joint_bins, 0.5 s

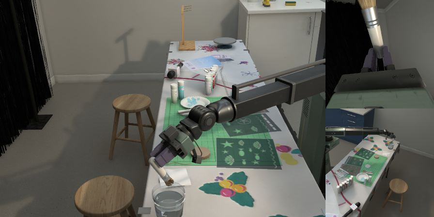R joints 56 228 228 1 -28 -1, 627 -839 963, 51 -73 -47, 82 57 1, 19. Torso joints 578. Base. Camera 1512 -745 1551, -90 -7 -43, -6 100 -5

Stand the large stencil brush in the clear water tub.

128 128 128 128 128 128 47 87 128 128 128
